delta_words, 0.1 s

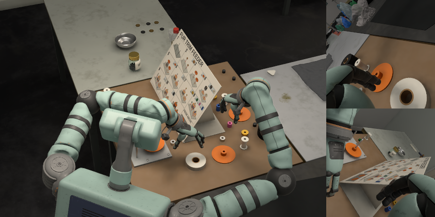R 233 1193 1247, 0 100 0, -55 0 84, 54, tips 12 6 104, 18 72 106, 4 73 105. L 95 1345 1241, -1 100 0, -99 -1 -12, 81, tips 13 10 103, 18 -89 104, 3 -90 106. Base. Camera 1428, 0 68 73, 100 0 0

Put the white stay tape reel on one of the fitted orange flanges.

R right 0t500500500i500500500m500500500 L right 25 down 22 near 13 ccw 1t500500500i500500501m500500500 B500500500
